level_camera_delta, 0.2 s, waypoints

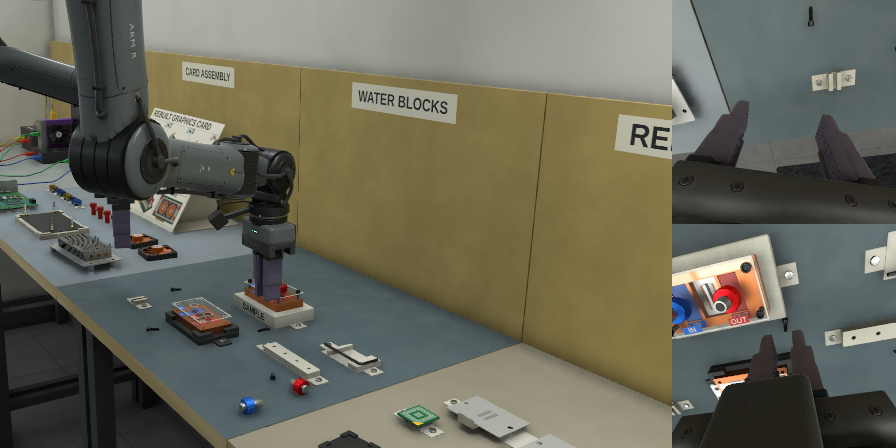R -102 432 1215, 0 100 0, 58 0 -81, 18. L -393 393 1384, 0 100 0, 30 0 -95, 68. Base. Camera 505, 1 25 97, 100 -3 0

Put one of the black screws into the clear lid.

R495517496500506500500 L505498493500481500460 B500500500
